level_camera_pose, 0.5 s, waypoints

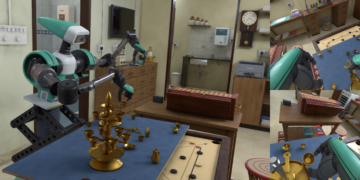R -46 385 1617, -18 93 31, 88 1 48, 25, tips 15 19 124, 14 73 126, 7 45 63, -10 42 56, -22 42 51. L 36 169 1789, -13 93 -34, -93 1 37, 29, tips 14 -16 125, 15 -77 125, 7 -43 74, -10 -41 66, -22 -39 59. Base. Camera 581, 1 20 98, 100 -6 0
R488596654482593531588501548025t500500500i500500500m500500500r500500500l500500500 L509542697487593466407501537029t500500500i500500500m500500500r500500500l500500500 B500500500

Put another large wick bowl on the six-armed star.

R469581611491593535597501522038t500491500i501510500m500499510r500500508l501497509 L509542697487593466407501536029t500499500i500501500r500499499l500499500
